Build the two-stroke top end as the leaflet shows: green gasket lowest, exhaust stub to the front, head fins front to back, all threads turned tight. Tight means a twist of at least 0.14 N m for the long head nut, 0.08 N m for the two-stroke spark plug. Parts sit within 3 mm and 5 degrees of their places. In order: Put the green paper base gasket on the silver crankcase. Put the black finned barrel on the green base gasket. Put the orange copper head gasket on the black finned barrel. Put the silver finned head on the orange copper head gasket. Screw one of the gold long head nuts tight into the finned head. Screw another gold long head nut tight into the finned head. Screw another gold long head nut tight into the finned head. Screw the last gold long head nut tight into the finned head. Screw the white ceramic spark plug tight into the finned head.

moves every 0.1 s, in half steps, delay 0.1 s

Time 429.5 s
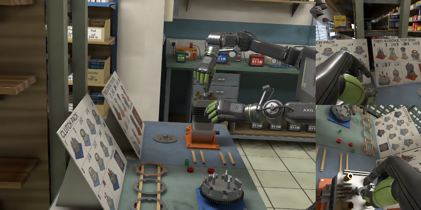C516 R559592648500600502452501412000t515536624i517557626m506544567r491540560l479540554e610546733 L554598570454562563586549515015t515474624i515432625m506457574r490460566l479461560e666569513

R500496504500590500500e504444466
R502496504500592500500
R502496504500594500500t503513496i501487495m500501498r499501499l500501499
R502496504500588500500t502508498i500492497e492466430
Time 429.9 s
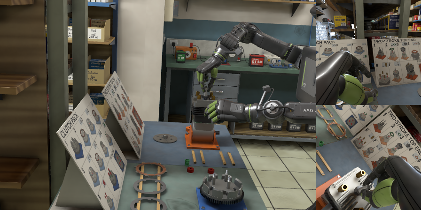C516 R559592648501600501406501467000t515536624i517557626m507544564r491541557l479541552e611535727 L554598570454562563586549515015t515474624i515432625m506457574r490460566l479461560e666569513

R502496506500560502500t500503499i500497499m500500501r500501500
R504496506500528502500t499499500i500501500m500499501r501499501l500499501
R504496506500512500500t499498500i500503500m500499501
R504496504500502498500t499496500i500505500
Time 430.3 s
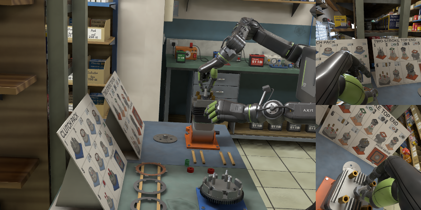C516 R558592648500600501401500512002t516534625i517558626m507545564r490541557l478541552e610530718 L554598570454562563586549515015t515474624i515432625m506457574r490460566l479461560e666569513

R504498502500468498500t499495500i499505500m500500502r500499502l500500502
R502500500500432500500t500497500m500499507r499501505l500500503
R502500500500414500500m500498505r499500505l500499503e508530562
R502498502500410500500m499500506r500499503l501498503
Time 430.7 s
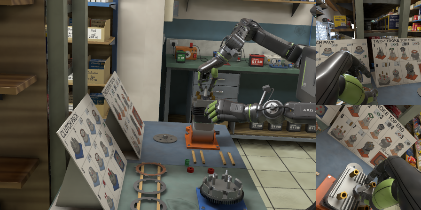C516 R559592649501600501401501490009t515530625i516564626m507544567r491540560l478541554e611533723 L554598570454562563586549515015t515474624i515432625m506457574r490460566l479461560e666569513

R502498502498410500500i499500500r500499503l501499503
R502496500498412500500m500501503l501500503
R502498500498414500500m500500502l500500502
R502498502498414500500r500501501l500500502e486550500
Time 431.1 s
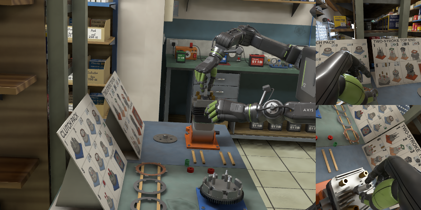C516 R559592648500600502428501431009t515530625i515565626m506543573r490539564l479539558e611541733 L555597571454563563586549515015t515474624i515432625m506457574r490460566l479461560e666569513

R504500502500414500500r500501501l500500501
R504498502500414502500
R504500502498440500500
R502498502498474500500
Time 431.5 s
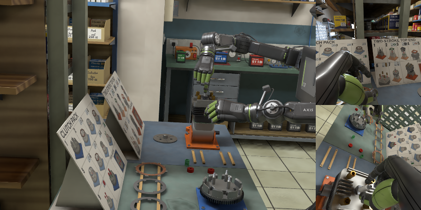C516 R559592648500600501474501403009t515530625i515564626m506543574r490540566l479539560e608552730 L554598570454563563586549515015t515474624i515432625m506457574r490460566l479461560e666569513

hold
hold
R504498502
hold
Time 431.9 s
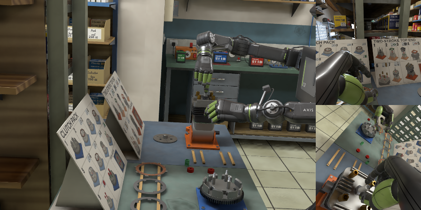C516 R559591648500600500494500400009t515530625i515564626m506543574r490540566l479539560e607553728 L554597570454563563586549515015t515474624i515432625m506457574r490460566l479461560e666569513

R502498502500492500500
R502498502500470500500
R502500500500452500500t500506500i501493500
R504500500500444500500e484504444
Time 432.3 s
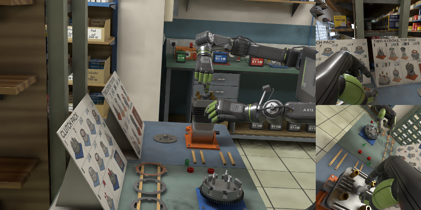C516 R559591648500600500503500400009t515530625i515564626m506543574r490540566l479539560e606554726 L554598570454563563586549515015t515474624i515432625m506457574r490460566l479461560e666569513

R504498502500450500500t500506500i501492500
R504496502500470502500t500500499i501493500
R504498502500484500500t500504499i501495499
R502498504500490500500t500511497i501491496m500500498r500500499l500500499
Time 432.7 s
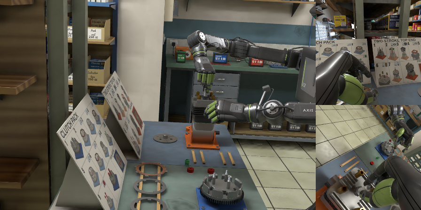C516 R559592648499600500536500407002t515533625i516557627m506543574r490540566l479539560e603555717 L554598570454563563586549515015t515474624i515432625m506457574r490460566l479461560e666569513

R502498504500508500500t501515496i502489495m500500497r500500497l501500497
R500498504502546500500t500509497i501493496m500500497
R500498502500578502500i501493497m500500497r500500497l501501497e520486572
R502496502500592502500m500500497r500500497
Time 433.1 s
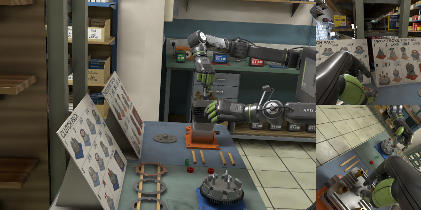C516 R559592648500600501526501403000t515535625i517557626m506543571r490540563l479539557e604555720 L554598570454563563586549515015t515474624i515432625m506457574r490460566l479461560e666569513

R502496502498592500500t501509498i501490497m500500497r500500497l500500498
R500496502498590500500t503510497i502488496m500500497r500500497l500500498
R500496502498586502500t503512496i502487495m500500497l500500498e522440520
R500496504498586502500t503514496i502485495m500500497r500501497l500501498
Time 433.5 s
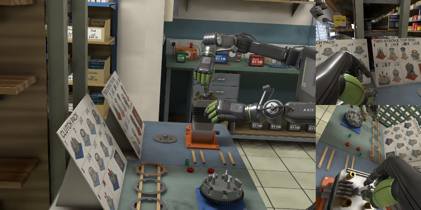C516 R559592648500600501461501408000t514535624i516557626m506544568r490540560l479540554e609548732 L555598570454563563586549515015t515474624i515432625m506457574r490460566l479461560e666569513

R500494504498586500500t503516495i502484494m500500497l500501498
R502494504498588500500m500501498
R502496504500592500500i503483493m500501498r499501499l500501499
R502496504500594500500t503510497i502488496l500501499e494456432
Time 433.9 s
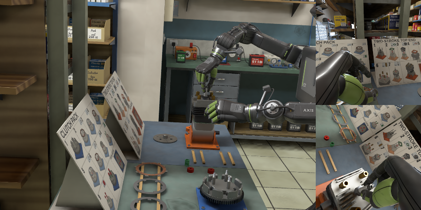C516 R559592648501600501414501449000t514536624i516557626m506544564r491541557l479541552e612536730 L554598570454562563586549515015t515474624i515432625m506457574r490460566l479461560e666569513

R502496504500590502500t502509497i502490496
R504496504500564502500t501504499i501496499
R504494504500532500500t499500500i500501500m500500501r501499500l500499501
R504496504500514500500t500497500i499503500
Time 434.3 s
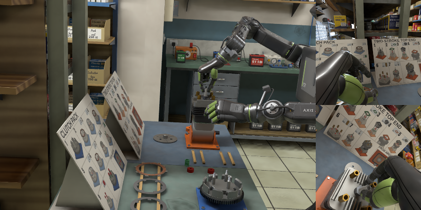C516 R558592648500600501400500508001t515535624i516558626m506545563r490542556l478542551e611529718 L554598570454562563586549515015t515474624i515432625m506457574r490460566l479461560e666569513

R504496504500504500500t500495500i499504500
R502498502500464498500t500494500i498506499m500500502r500500503l500500502e502508524
R502500500500420498500t500497500i499505499m500497505r500499504l501498503
R502500502500404500500i500502500m500499504r499500507l501499505
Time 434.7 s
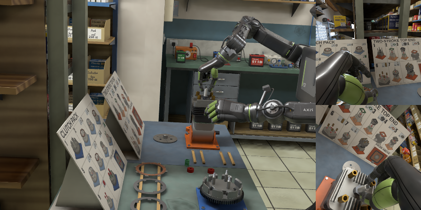C516 R559592648500600501401500511007t514531624i516561626m506545564r491541557l478541552e611529719 L554597571454563563586549515015t515474624i515432625m506457574r490460566l479461560e666569513

R502498504500404500500t501501500r499500505e504540558
R502498502498428502500i500499500m500500502l500500504
R502498500498464502500m500500502r500500502l500500502
Rm500500502r500500502
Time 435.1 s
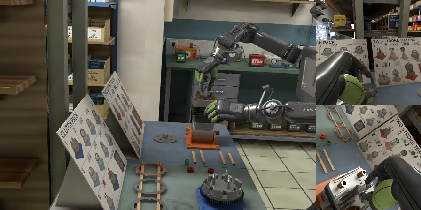C516 R558592649500600501418501443009t515530625i515565626m507543569r490540564l479540558e612536731 L554598571454563563586549515015t515474624i515432625m506457574r490460566l479461560e666569513

Rm500500502l500500501
Rm500500502
Rm500500502
Rm500500502
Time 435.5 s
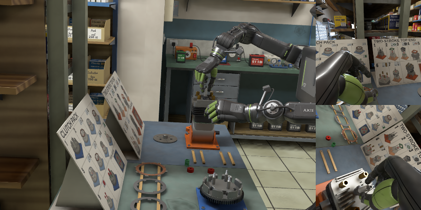C516 R559592648500600501420501439009t515530625i515564626m507543571r490540566l478539560e612537732 L554598570454562563586549515015t515474624i515432625m506457574r490460566l479461560e666569513

Rm500500502
R504498502
Rm499501501
hold
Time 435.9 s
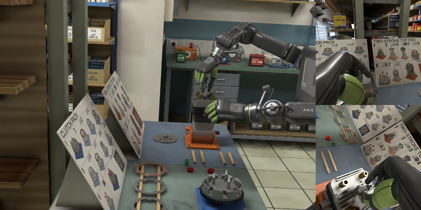C516 R559592648500600501420501440009t515530625i515564626m507543573r490540566l478539560e612537732 L554598570454563563586549515015t515474624i515432625m506457574r490460566l479461560e666569513

hold
R502496504498466500500
R500496504498434498500t500505500i501495500
R498498504498420498500
R502500502498424500500t500505500i500494500
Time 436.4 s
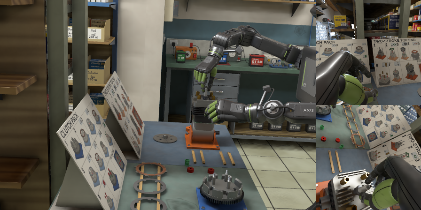C516 R559591648500600501431500427009t515530625i515564626m506543574r490540566l478539560e611542734 L555598570454562563586549515015t515474624i515432625m506457574r490460566l479461560e666569513

R504500500500448502500t500505500i500494500
R504498500500474502500t500501500i500498500
R504498502500488500500t500505498i501495498l501500499
Rt501510496i502492496m501500497r500500497l501500498
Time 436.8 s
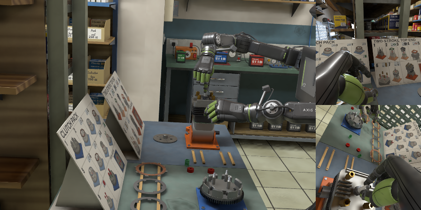C516 R558591648500600500471500404002t515534625i516558626m506544574r490540566l478539560e609550732 L554598570454563563586549515015t515474624i515432625m506457574r490460566l479461560e666569513

R502498504500526500500t501513496i502489496l501500497e506480506
R502496502500558500500t500508498i501492498m500500497r500500497
R502496502500572502500t500505499i500496499m500500497r500500497l500500498
R502496502498576502500t501506498i500494498m500500497r500500497l500500498e514442494
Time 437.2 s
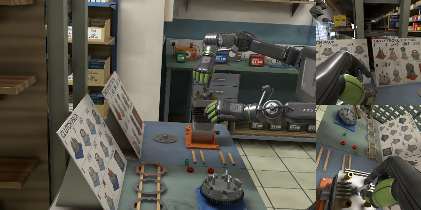C516 R559592648501600500454501411000t515536624i516558626m507544571r490540563l479539557e610546733 L554598570454563563586549515015t515474624i515432625m506457574r490460566l479461560e666569513

R502496502498576500500t503507498i501493498m500500497r500500497l500500498
R502496502498576500500t503508497m500500497r500501497l500501498
R502496502500576500500i502492497m500500497l501501498
R504496502500576500500t503509497m500500497r500501498l500501498e498460448
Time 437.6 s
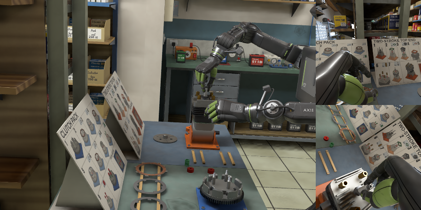C516 R559592648500600500414500449001t514535624i516558626m506544567r490540559l479540554e612535731 L554598570454562563586549515015t515474624i515432625m506457574r490460566l479461560e666569513

R504496502498576500500i501492497m500500497r500501498l500501498
R504496500498572500500t502507498i500494498
R504496500500550500500t501502499i500498499m500500501r500500501l500500501
R504496502500524500500t501499500i500501500
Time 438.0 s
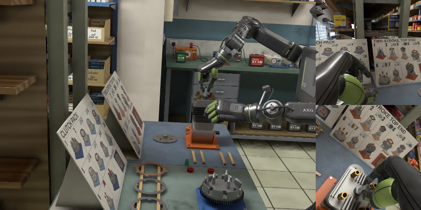C516 R559592648500600500400500501000t513536624i517558625m507544564r490542557l478541552e612528720 L554598570454563563586549515015t515474624i515432625m506457574r490460566l479461560e666569513

R504496504500512500500t501496500i500503500
R502496504500508500500t501495500i500504500m500500501
R502498502500504500500t501494501i499507500m500499504r500499503l501498503
Rm500499505r500499504l501499504
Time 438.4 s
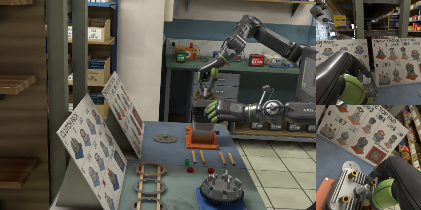C516 R559592648500600500401500514004t514533624i517561625m507544565r490541558l478541553e611528716 L554598570454563563586549515015t515474624i515432625m506457574r490460566l479461560e666569513

Ri499503500m500500505r500499504l500500503
Rt500499500m500500505r500500504l500500503
Rm500500502r500500502
Rm500500502r500500502
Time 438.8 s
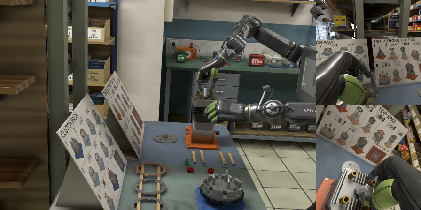C516 R559592648500600500401500515012t515528625i516567626m507543572r490540564l479540557e611528716 L554598570454563563586549515015t515474624i515432625m506457574r490460566l479461560e666569513

R504498504500496500500t500496500i499502500l500499501
R502498504500486500500r500500501e502500510
R502498502498474498500i500502500
R502498504496466496500
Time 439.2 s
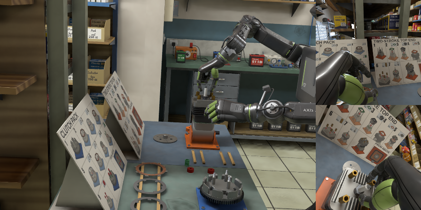C516 R559592648500600500401500510016t515525625i515568626m507543574r490540565l478539559e611528717 L554598570454562563586549515015t515474624i515432625m506457574r490460566l479461560e666569513

R502500504496464496500
R500500504498464498500
R500500502498462498500e502516526
R502498502496462498500
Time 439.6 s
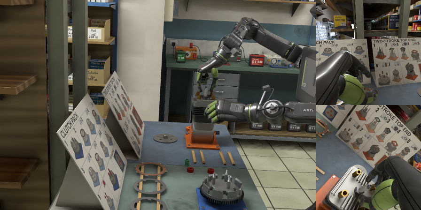C516 R559592648503600498401503485017t515524625i515569626m507543574r490540566l478539559e612531724 L554598571454563563586549515015t515474624i515432625m506457574r490460566l479461560e666569513

R502498504496462496500
R502498504496462496500
R500500502496464498500
R500500502498464498500
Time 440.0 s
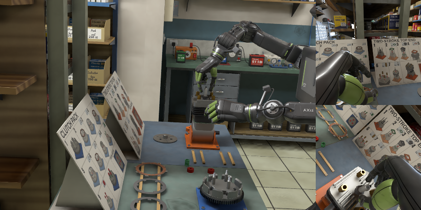C516 R559592648506600497410504457017t515524625i515569626m507543574r490540566l478539559e612535730 L554598570454562563586549515015t515474624i515432625m506457574r490460566l479461560e666569513

R502498502498462496500
R502498502496462496500
R502500504496462498500e494524504
R502500504498462498500
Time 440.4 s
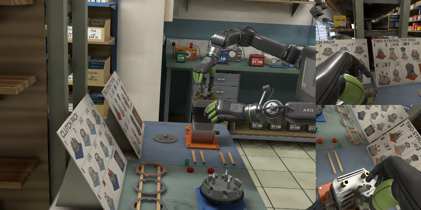C516 R558592648509600497425505434017t515524625i515569626m507543574r490540566l478539559e611542732 L554598570454562563586549515015t515474624i515432625m506457574r490460566l479461560e666569513

R502500502498462496500
R502502502496462496500
R502500502496462498500
R502498502498462498500
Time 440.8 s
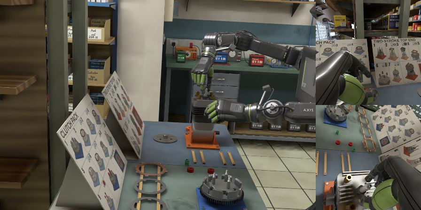C516 R558592648513599498447505416017t515524625i515569626m507543574r490540566l478539559e609547731 L554598570454563563586549515015t515474624i515432625m506457574r490460566l479461560e666569513

R502498502498462496500
R502500502496464496500
R502500502496464498500
R502500502498462498500
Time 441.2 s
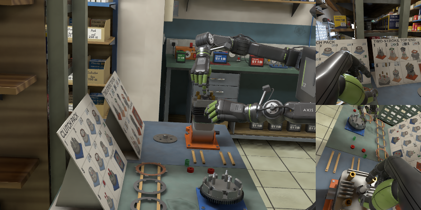C516 R558593648515599499472504404017t515524625i515569626m507543574r490540566l478539559e606553727 L554598570454563563586549515015t515474624i515432625m506457574r490460566l479461560e666569513

R502500502498462496500
R502498500498462496500e488502450
R504498500498464498500
R504498502498464498500
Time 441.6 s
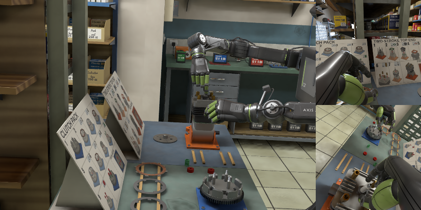C516 R558593648517598501496502400017t515524625i515569626m507543574r490540566l478539559e604555719 L554598570454563563586549515015t515474624i515432625m506457574r490460566l479461560e666569513

R504506504498472498500
R502518502498482498500
R502524502
R502524502
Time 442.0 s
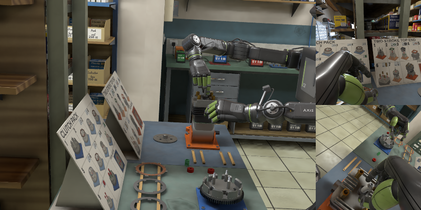C516 R558594648518598504519500402017t515524625i515569626m507543574r490540566l478539559e602557711 L554598570454563563586549515015t515474624i515432625m506457574r490460566l479461560e666569513

R502518504
hold
hold
Rt501506500i500495500
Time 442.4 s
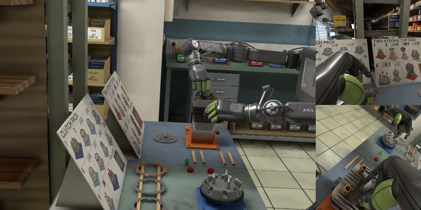C516 R558599648519598504521500402017t515524625i515569626m507543574r490540566l478539559e602559711 L554598570454563563586549515015t515474624i515432625m506457574r490460566l479461560e666569513

hold
R504498502t500506500i500494500
Rt500505500i500494500
Rt500500499i501494500
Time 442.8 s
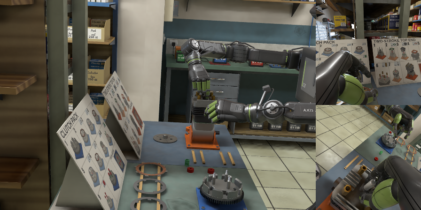C516 R558599648519598504521500402010t515529625i515565626m507543574r490540566l478539559e602559711 L554598570454563563586549515015t515474624i515432625m506457574r490460566l479461560e666569513

Rt501511496i502489496m500500499r500500499
Rt502523492i503478491m500500497r500500497l501501498
Rt504532487i505471486
R502498504500502500500m500500497r500500497l501501497
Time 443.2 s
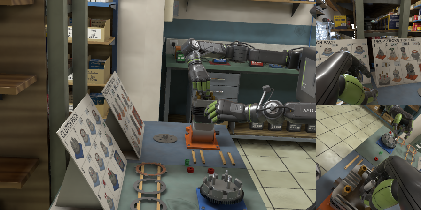C516 R558599648519598504521500402007t515530624i515561625m507543573r490540564l479539559e602559711 L554598570454563563586549515015t515474624i515432625m506457574r490460566l479461560e666569513

R502496504500514500500m500500497r500500497
R502496504500526500500m500500497r500500497l500500498
R502496504500534500500m500500497r500500497l500500498
R502498504500536502500e508492542
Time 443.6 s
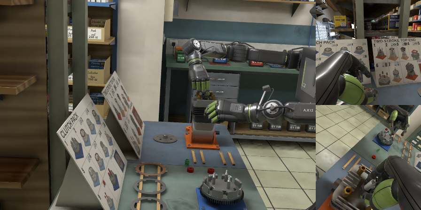C516 R558599648519598502512500401006t514532624i516562625m507543569r490540561l479540556e603560715 L554598570454562563586549515015t515474624i515432625m506457574r490460566l479461560e666569513

R502498504498536502500m500500497r500501497l500501498
R500496504498534500500
R500496504500534500500t508530488m500500497l500501498
R500496504500536500500m500501498r499501499l500501498
